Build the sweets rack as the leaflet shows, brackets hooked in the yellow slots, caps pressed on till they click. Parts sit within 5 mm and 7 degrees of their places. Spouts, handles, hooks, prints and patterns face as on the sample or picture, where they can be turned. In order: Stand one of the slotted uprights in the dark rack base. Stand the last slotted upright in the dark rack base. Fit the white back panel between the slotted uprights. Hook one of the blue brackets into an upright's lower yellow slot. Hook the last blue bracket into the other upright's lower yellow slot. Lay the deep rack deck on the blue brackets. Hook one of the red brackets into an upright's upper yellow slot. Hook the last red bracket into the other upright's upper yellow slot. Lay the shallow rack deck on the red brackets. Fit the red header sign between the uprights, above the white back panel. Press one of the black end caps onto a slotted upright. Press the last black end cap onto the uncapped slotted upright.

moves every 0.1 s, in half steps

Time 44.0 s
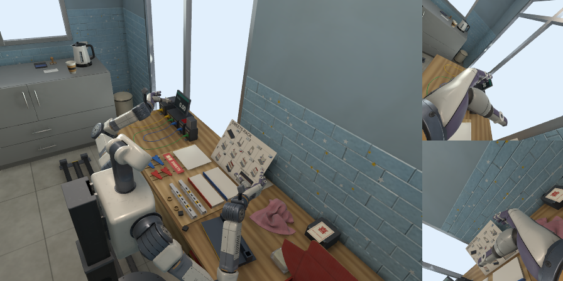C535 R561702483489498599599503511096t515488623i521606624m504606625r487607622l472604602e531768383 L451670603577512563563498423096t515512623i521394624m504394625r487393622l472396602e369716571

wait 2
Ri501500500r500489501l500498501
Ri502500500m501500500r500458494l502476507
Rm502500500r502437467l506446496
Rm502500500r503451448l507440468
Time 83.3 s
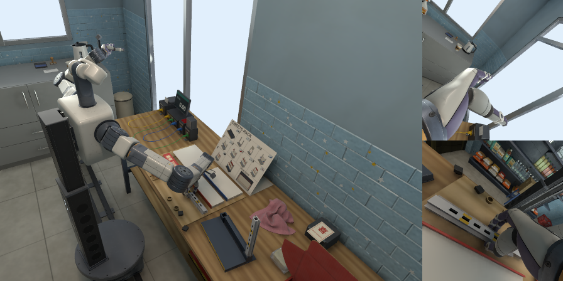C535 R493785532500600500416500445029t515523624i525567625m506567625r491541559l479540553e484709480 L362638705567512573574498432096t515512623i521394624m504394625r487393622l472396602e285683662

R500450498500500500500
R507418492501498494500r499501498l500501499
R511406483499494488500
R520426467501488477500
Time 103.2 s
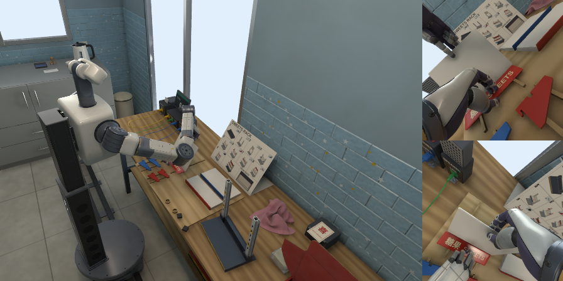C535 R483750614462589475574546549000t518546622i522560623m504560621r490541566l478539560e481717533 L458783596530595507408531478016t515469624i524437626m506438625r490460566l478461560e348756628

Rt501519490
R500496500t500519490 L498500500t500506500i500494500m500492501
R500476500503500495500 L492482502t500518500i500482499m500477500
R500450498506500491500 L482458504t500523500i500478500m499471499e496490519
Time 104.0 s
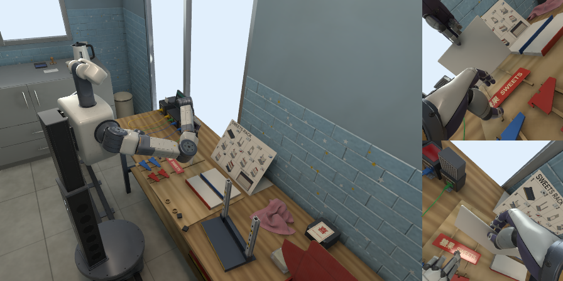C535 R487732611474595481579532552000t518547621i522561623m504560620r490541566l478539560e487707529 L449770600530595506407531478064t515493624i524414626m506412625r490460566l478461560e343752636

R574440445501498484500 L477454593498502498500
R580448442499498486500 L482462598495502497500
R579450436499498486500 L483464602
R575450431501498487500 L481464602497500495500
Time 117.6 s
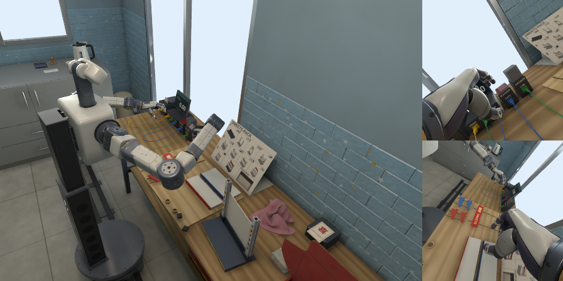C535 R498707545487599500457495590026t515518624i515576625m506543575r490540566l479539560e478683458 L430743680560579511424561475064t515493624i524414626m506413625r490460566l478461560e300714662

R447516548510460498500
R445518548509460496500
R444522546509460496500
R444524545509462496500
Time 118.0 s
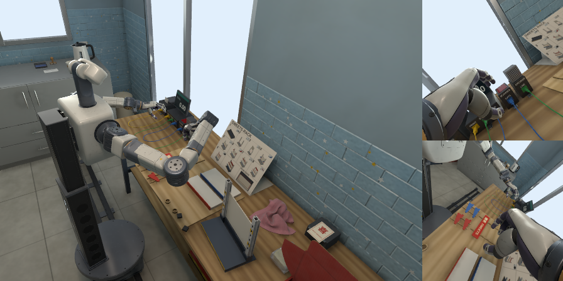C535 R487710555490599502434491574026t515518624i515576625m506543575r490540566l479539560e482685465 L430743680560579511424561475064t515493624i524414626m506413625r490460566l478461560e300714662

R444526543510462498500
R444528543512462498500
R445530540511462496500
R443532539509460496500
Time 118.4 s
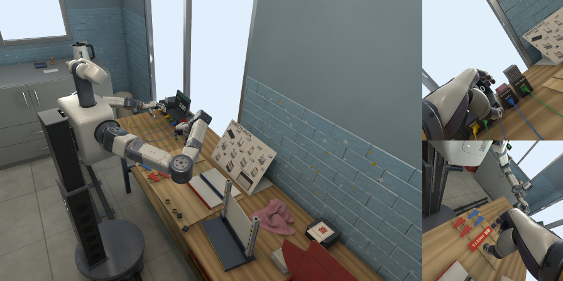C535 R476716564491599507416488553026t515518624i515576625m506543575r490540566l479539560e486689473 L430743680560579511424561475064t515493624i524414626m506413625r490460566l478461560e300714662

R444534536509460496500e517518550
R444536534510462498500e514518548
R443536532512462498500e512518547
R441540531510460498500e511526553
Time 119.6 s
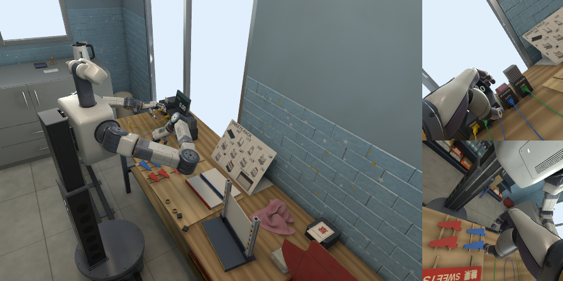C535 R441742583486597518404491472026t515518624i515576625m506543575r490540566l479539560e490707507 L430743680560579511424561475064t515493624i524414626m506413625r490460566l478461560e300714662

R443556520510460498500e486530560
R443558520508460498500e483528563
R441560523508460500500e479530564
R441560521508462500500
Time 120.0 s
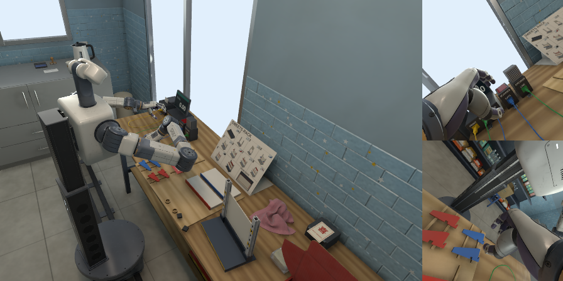C535 R429754587481596519416494446026t515518624i515576625m506543575r490540566l479539560e486713520 L430743680560579511424561475064t515493624i524414626m506413625r490460566l478461560e300714662

R443562518508462500500
R448560515506464501500
R454562514506470501500
R471556510504482499500
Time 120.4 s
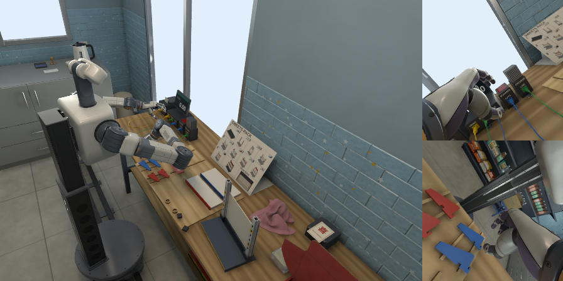C535 R418767591476595519432497427026t515518624i515576625m506543575r490540566l479539560e480720531 L430743680560579511424561475064t515493624i524414626m506413625r490460566l478461560e300714662

R486550503502492500500
R498530500 L500500500
hold
hold
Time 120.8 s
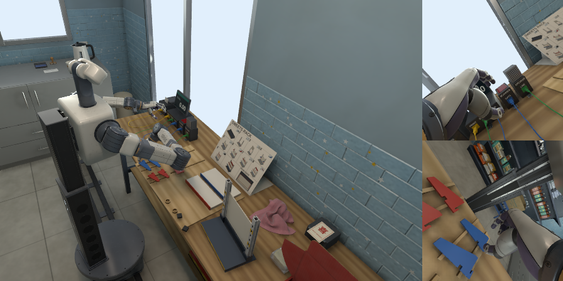C535 R416774591475595519435498424026t515518624i515576625m506543575r490540566l479539560e478723532 L430743680560579511424561475064t515493624i524414626m506413625r490460566l478461560e300714662

hold
hold
R500524500
R500548500
R498558500
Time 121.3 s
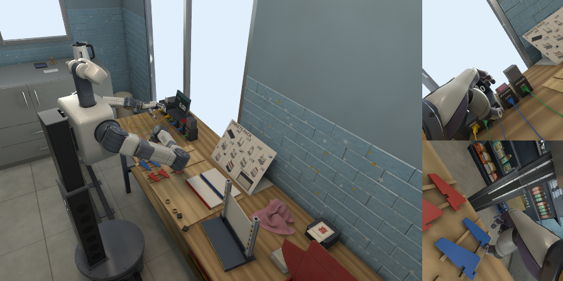C535 R416778591475595519435498424026t515518624i515576625m506543575r490540566l479539560e477725532 L430743680560579511424561475064t515493624i524414626m506413625r490460566l478461560e300714662

R500548500
R500530500
hold
hold
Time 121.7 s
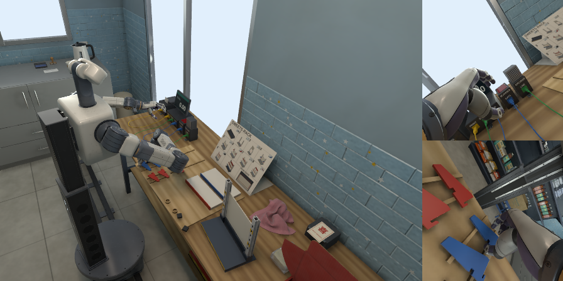C535 R416784591476595519435499424026t514518624i515576625m506543575r490540566l479539560e475727532 L430743680560579511424561476064t515493624i524414626m506413625r490460566l478461560e300714662

Rt501499501
hold
R500504500t502499501
R500502498t502498501
R502502498
R502506498e502496502
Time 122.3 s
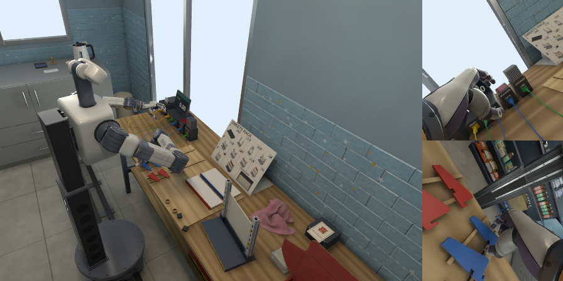C535 R416784591476595519435499424027t514518625i515576625m506543575r490540566l479539560e475727531 L430743680560579511424561475064t515493624i524414626m506413625r490460566l478461560e300714662

hold
Rt503498500
R500506500t504498500
hold
hold
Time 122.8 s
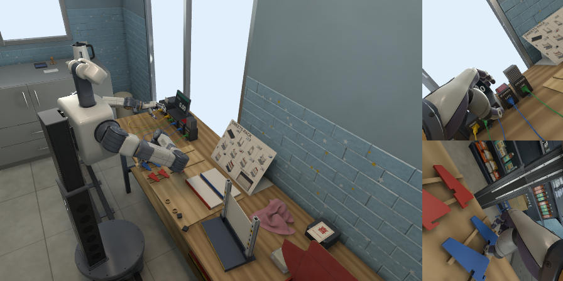C535 R416784591476595519435499424028t516517624i515576625m506543575r490540566l479539560e476727531 L430743680560579511424561475064t515493624i524414626m506413625r490460566l478461560e300714662

R498500500t500505500i500496500
R498496500
Rt498505500
Rt499504500i500496501
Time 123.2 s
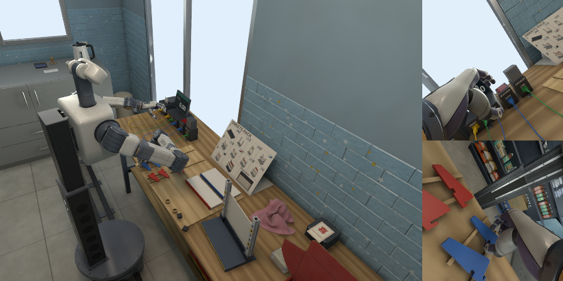C535 R416784591475595519435498424022t516521625i516572625m506543575r490540566l479539560e476727532 L430743680560579511424561475064t515493624i524414626m506413625r490460566l478461560e300714662

Rt499504500
Rt500505500i500496500
Rt500505500i500493500
Rt500504499i500494499m500500499r500500499l500500499
Rt501509498i501488497m500500497r500500497l500500497
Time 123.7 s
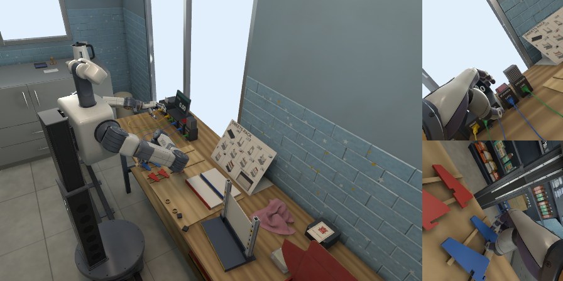C535 R416784591475595519435498424017t515524625i515569626m506543574r490540566l479539560e476727532 L430743680560579511424561475064t515493624i524414626m506413625r490460566l478461560e300714662

Rt501516496i502483495
Rt501517495m500500497r500500497l501500497
Rt501518495i502484495m500500497r500500497
Rm500500497r500500497l501501498
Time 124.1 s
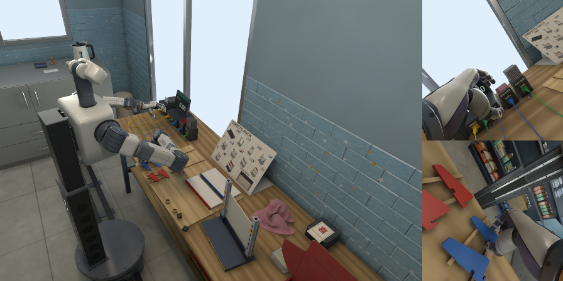C535 R416784591475595519435498424015t515525624i515567626m506544570r490540562l479539556e476727532 L430743680560579511424561475064t515493624i524414626m506413625r490460566l478461560e300714662

Ri502483495m500500497r500500497l500501498
R500496500m500500497r500500497l500500498
R500474500m500500497l500500498
R504448497m500500497r500501497l500501498
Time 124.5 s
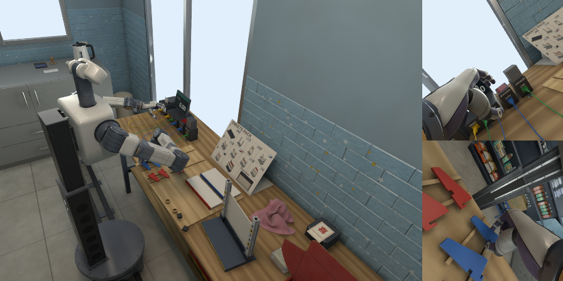C535 R416781591475595519435498424015t515525624i515567625m506544566r490540559l479540553e476726532 L430743680560579511424561475064t515493624i524414626m506413625r490460566l478461560e300714662

R521436481497506495500
R541440461493512487500m500501498l500501498
R562458438490518480500
R574476425487520476500m500501498r500501499
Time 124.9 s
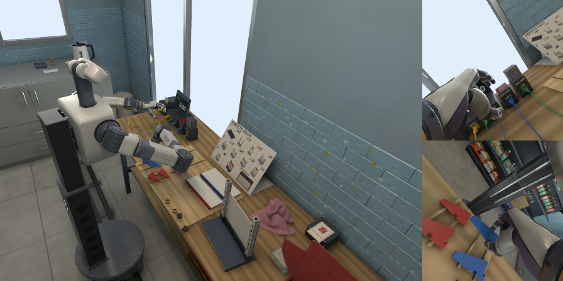C535 R426771582487598516428501431015t515525624i515567625m506545564r490541557l478541551e482719525 L430743680560579511424561475064t515493624i524414626m506413625r490460566l478461560e300714662

R579488418485522477500e534458419
R579492418485522477500
R579492418486522474500r499502500
R577492420486522474500
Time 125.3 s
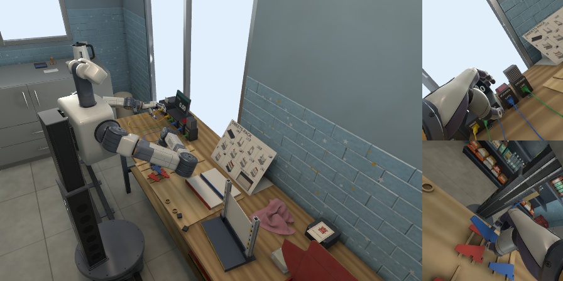C535 R442769565506600507419509442016t515525624i515567625m506545562r490543556l478541551e488711508 L430743680560579511424561475064t515493624i524414626m506413625r490460566l478461560e300714662

R577492418484522475500
R577492418484520475500
R574492417486520472500
R574492417486520472500
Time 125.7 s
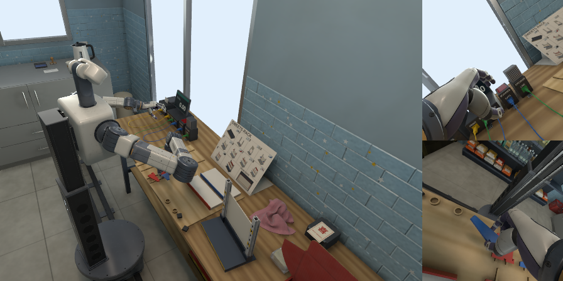C535 R458767547524597495413519454016t515525624i515567625m506545562r490543556l478541551e489704491 L430743680560579511424561475064t515493624i524414626m506413625r490460566l478461560e300714662

R572494415486520472500e491462428
R574494415486520472500e489458427
R574494413488520472500
R572494413488518472500
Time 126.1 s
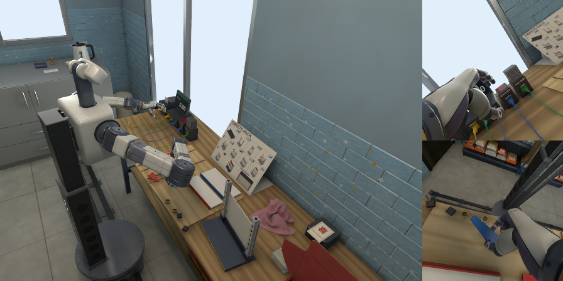C535 R474766529540590482412532464016t515525624i515567625m506545562r490543556l478541551e486696475 L430743680560579511424561475064t515493624i524414626m506413625r490460566l478461560e300714662

R572494413486518472500
R571496411486518472500
R569496412488518472500
R569496410490518471500
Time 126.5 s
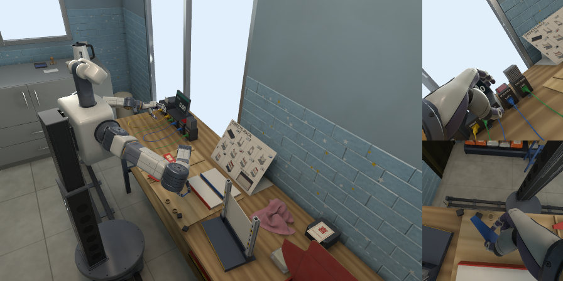C535 R489764511553579469416545471016t515525624i515567625m506545562r490543556l478541551e480691462 L430743680560579511424561475064t515493624i524414626m506413625r490460566l478461560e300714662

R569496410490518471500
R568496408489518470500t500517496
R568496408489518470500
R566496406490518471500
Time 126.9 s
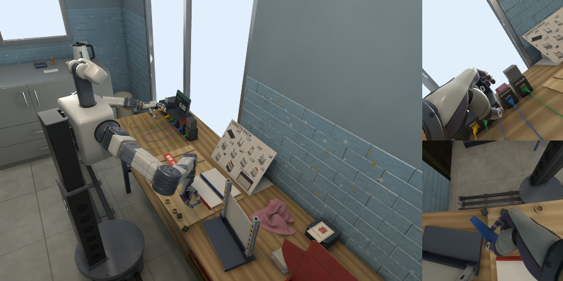C535 R503763491563564456423560478016t514525624i515567625m506545562r490543556l478541551e473686452 L430743680560579511424561475064t515493624i524414626m506413625r490460566l478461560e300714662

R564498407490516471500
R564498405490516471500
R563498403491516469500
R562498405493516469500
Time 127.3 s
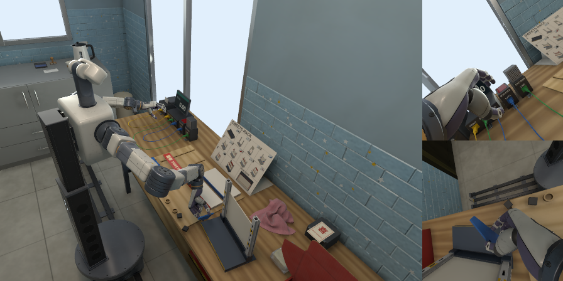C535 R516762472568547445435573482016t514525624i515567625m506545562r490543556l478541551e468682446 L430743680560579511424561475064t515493624i524414626m506413625r490460566l478461560e300714662

R561498403494516471500
R561498403494516471500
R560500399494516471500
R559500400496516470500
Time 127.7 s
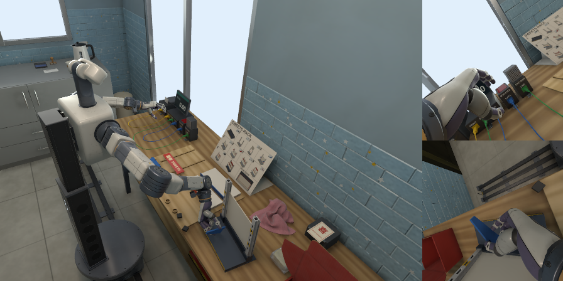C535 R528761451569530435449585485016t514525624i515567625m506545562r490543556l478541551e464679443 L430743680560579511424561475064t515493624i524414626m506413625r490460566l478461560e300714662

R557500400496516470500
R557498404496516470500
R563504421497514474500
R568508447498510480500
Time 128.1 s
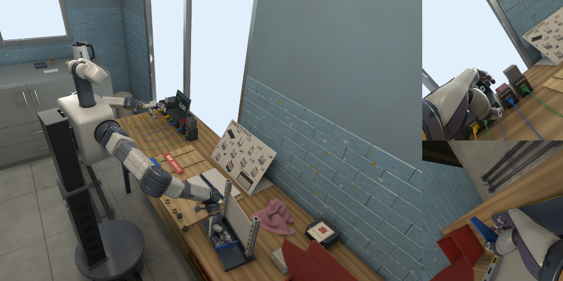C535 R540761432566515427464593487016t514525624i515567625m506545562r490543556l478541551e465680443 L429743680560579511424561475064t515493624i524414626m506413625r490460566l478461560e300714662

R562514483499504488500
R551514508
R530510514
R510502508
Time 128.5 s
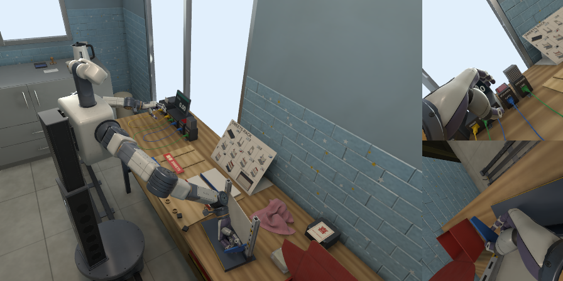C535 R549763432566513426468594487016t514525624i515567625m506545562r490543556l478541551e469685448 L430743680560579511424561475064t515493624i524414626m506413625r490460566l478461560e300714662

hold
hold
hold
R502500502502502498500
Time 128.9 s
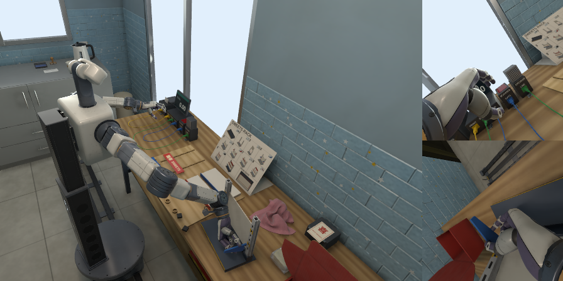C535 R549762432566513426468594487016t514525624i515567625m506545562r490543556l478541551e469685448 L430743680560579511424561475064t515493624i524414626m506413625r490460566l478461560e300714662

R504500499
R508498498501504496500
R508498498501504494500t503517496
R508498500
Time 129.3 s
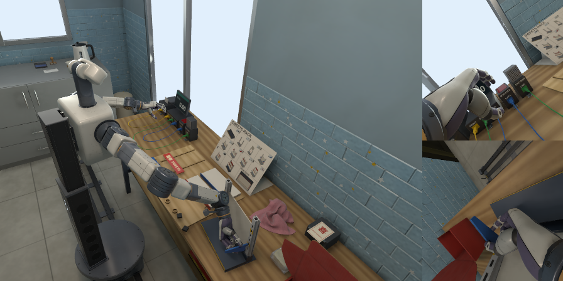C535 R550762432565511424471595489016t514525624i515567625m506545562r490543556l478541551e470685449 L430743680560579511424561475064t515493624i524414626m506413625r490460566l478461560e300714662

R509500502502500498500
R509500504
R509500506
R511500506
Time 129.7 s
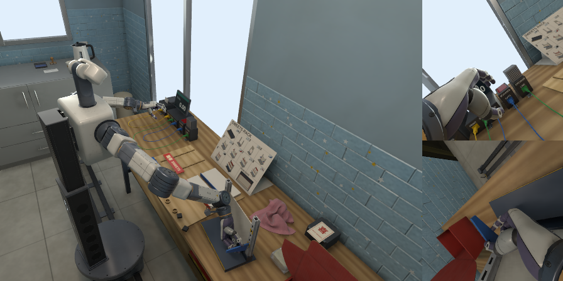C535 R552762433565511425471595490016t515525624i515567625m506545562r490543556l478541551e471686449 L430743680560579511424561475064t515493624i524414626m506413625r490460566l478461560e300714662

R511500506
R509500504
R505500503
hold
Rt500517495
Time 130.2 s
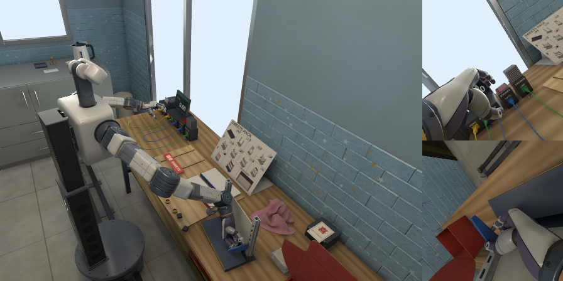C535 R554762434565511425471595490016t515525624i515567625m506545562r490543556l478541551e472687451 L430743680560579511424561475064t515493624i524414626m506413625r490460566l478461560e300714662

hold
hold
R500504500
R500510500
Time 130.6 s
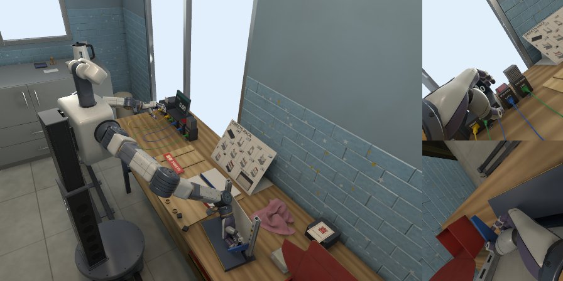C535 R554762434565511425471595490016t515525624i515567625m506545562r490543556l478541551e472687451 L430743680560579511424561475064t515493624i524414626m506413625r490460566l478461560e300714662

R500514500498500502500
R502514500
R500512500
R500512502500500502500
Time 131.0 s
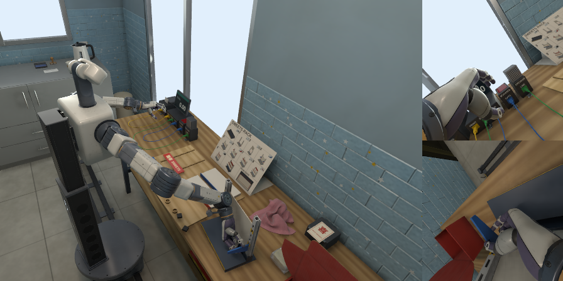C535 R554765434565511425471595489016t516525624i515567625m506545562r490543556l478541551e472688452 L430743680560579511424561475064t515493624i524414626m506413625r490460566l478461560e300714662

hold
R500506500
Rt497517496
hold
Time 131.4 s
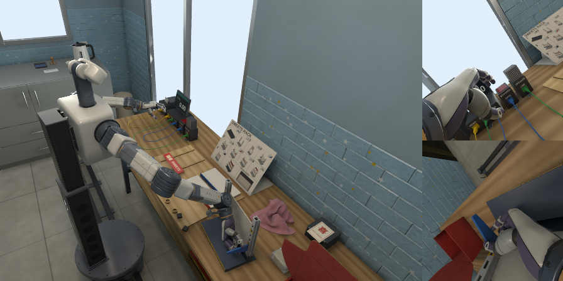C535 R553765434565512425470595489016t517524624i515566625m506545562r490543556l478541551e473689452 L429743680560579511424561475064t515493624i524414626m506413625r490460566l478461560e300714662

hold
R502502500500500500500t496518496i503485496
hold
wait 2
Rt497511498i501491498
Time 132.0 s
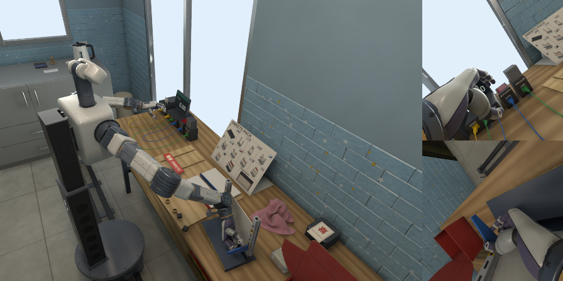C535 R554765434565511425471595489016t517524625i516566626m506545562r490543556l478541551e473689452 L429743680560579511424561475064t515493624i524414626m506413625r490460566l478461560e300714662

Rt499502500i500498500
Rt500498500i500502500
Rt500497500i500504500
Rt499493499i500509499m500499502r500499501l500499501
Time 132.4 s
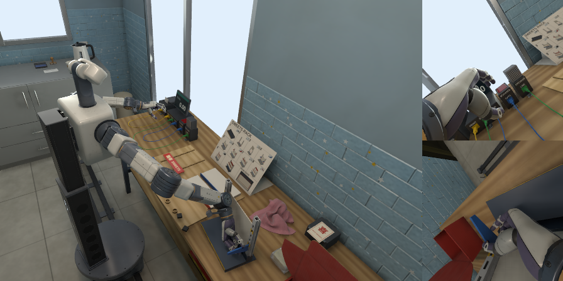C535 R554766434565511425471595489022t518520625i515569626m506545562r490543556l478541551e473689452 L430743680560579511424561475064t515493624i524414626m506413625r490460566l478461560e300714662

Rt498493499m500499506r500500503l501498503
Rt497494499i500505500m500498507r500499504l501498505
Rt498500500m500499507r500499503
Rt499503500m500500506r500498506
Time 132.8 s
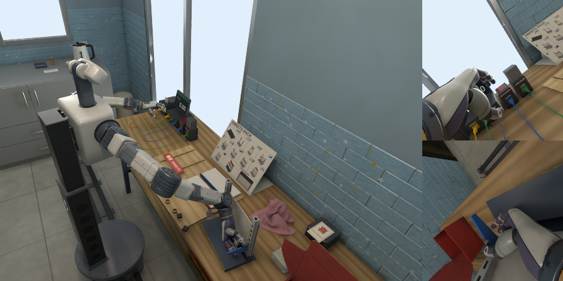C535 R554766434565512425470595489029t515515624i515576625m506543571r490542561l479539556e473689452 L430743680560579511424561475064t515493624i524414626m506413625r490460566l478461560e300714662

Rl500500502
R493498506r500498503
R476496523r500500502l500500502
R455486530500500502500r500500501
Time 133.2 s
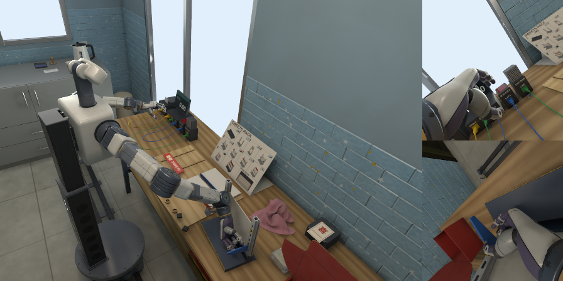C535 R551765437565512425470595489027t515517624i515576626m506543574r490540565l478539558e472688451 L430743680560579511424561475064t515493624i524414626m506413625r490460566l478461560e300714662

R431470513l501500502
R417462505499498506500
R419472533499494516500
R427488571501490526500
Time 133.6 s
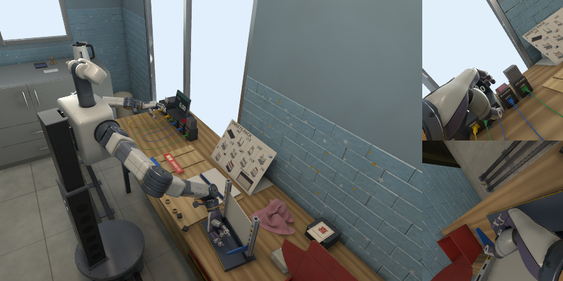C535 R535759442566517427463592488027t515517624i515576626m506543574r490540566l479539559e466680444 L429743680560579511424561476064t515493624i524414626m506413625r490460566l478461560e300714662

R436502595502488530500
R441506600503488532500
R444506602503486532500
R441504598505486532500
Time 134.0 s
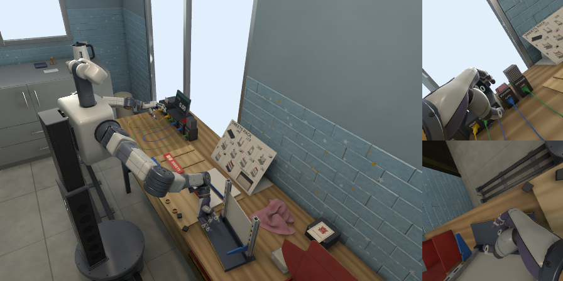C535 R523761462567533434445583486027t515517624i515576626m506543574r490540566l479539559e467681445 L430743680560579511424561475064t515493624i524414626m506413625r490460566l478461560e300714662

R441506600507486531500
R441506598507486531500
R443504598507486531500
R439504599509486531500
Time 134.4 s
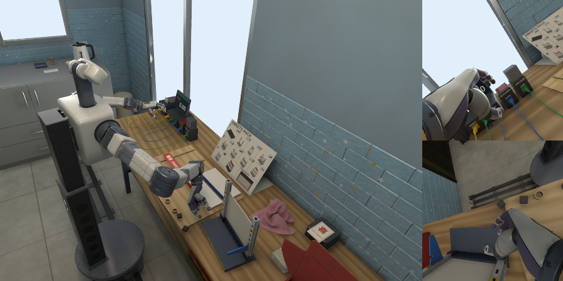C535 R511762482564550442430570483027t515517624i515576626m506543574r490540566l479539559e471686450 L430743680560579511424561475064t515493624i524414626m506413625r490460566l478461560e300714662

R441504596509486531500
R438504595511484530500e532520544
R440502594511484530500e529522543
R441502596512484530500e528528547
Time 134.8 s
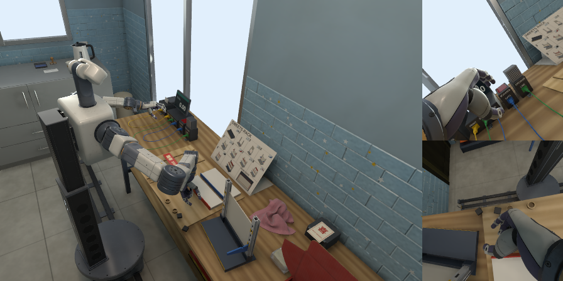C535 R499763502558567454419555479027t515517624i515576626m506543574r490540566l479539559e477691458 L430743680560579511424561475064t515493624i524414626m506413625r490460566l478461560e300714662

R436504595512484530500e527532550
R438502593512482528500e528526555
R438502593512482530500
R440502592514482530500
